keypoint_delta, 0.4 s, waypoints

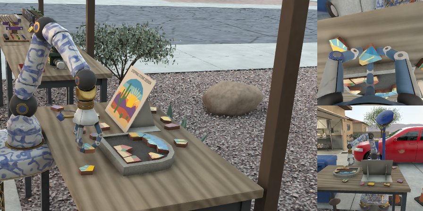R -232 649 1527, 0 100 0, 26 0 96, 39, tips 0 -28 146, 23 13 146, -25 14 146. Base. Camera 709, 2 30 95, 100 -6 0

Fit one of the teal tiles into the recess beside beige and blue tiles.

R526476500493501520505501484t500516494i480489490m521487490 B500500500
